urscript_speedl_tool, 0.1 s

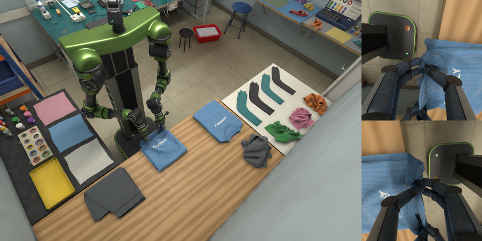R -182 1320 675, 0 100 0, -66 0 75, 0, tips 0 -6 142, 12 8 144, -12 7 144. L -69 1320 778, 0 100 -1, 66 -1 -75, 0, tips 0 6 142, 12 -9 145, -12 -7 144. Base. Camera 2160, 6 84 54, 100 -7 0

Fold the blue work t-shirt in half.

speedl(in_tool([0.000, 0.000, 0.000, 0.00, 0.00, 0.00]), a=5) # right
rq_move(255) # right
set_thumb([0.000, 0.000, 0.000]) # right
set_index([0.000, 0.000, 0.000]) # right
set_middle([0.000, 0.000, 0.000]) # right
speedl(in_tool([0.000, 0.000, 0.000, 0.00, 0.00, 0.00]), a=5) # left
rq_move(255) # left
set_thumb([0.000, 0.000, 0.000]) # left
set_index([0.000, 0.000, 0.000]) # left
set_middle([0.000, 0.000, 0.000]) # left
set_base([0.000, 0.000, 0.00])
